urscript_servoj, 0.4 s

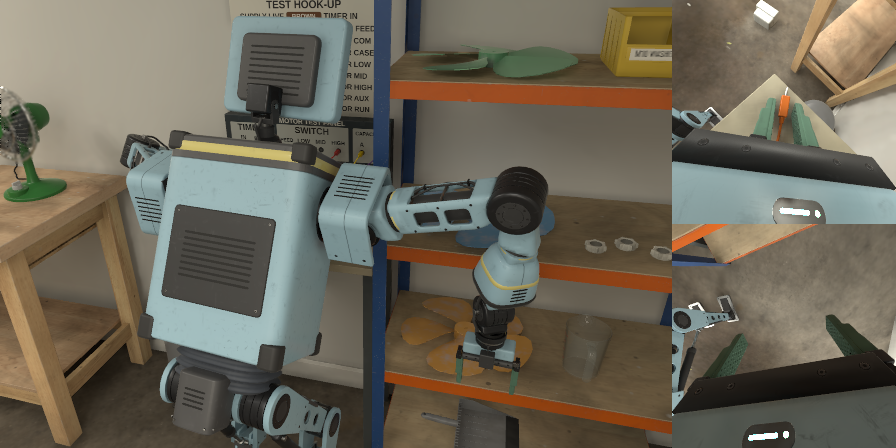R joints 50 115 -97 125 -125 19 -147, 103 -545 713, 0 -1 -100, 0 -100 1, 110. L joints 126 58 -122 120 89 -107 -167, 329 391 836, -42 52 -74, 77 64 0, 24. Torso joints 380. Base. Camera -914 -599 1611, 83 35 -44, 37 -93 -3
servoj([0.8799, 2.0154, -1.6940, 2.1819, -2.1899, 0.3293, -2.5589]) # right
rq_move(0) # right
servoj([2.1966, 1.0094, -2.1214, 2.1017, 1.5510, -1.8701, -2.9202]) # left
rq_move(200) # left
set_torso([0.380])
set_base([0.000, 0.000, 0.0000])

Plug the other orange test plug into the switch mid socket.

rq_move(255) # left
set_base([0.000, 0.000, -0.0001])
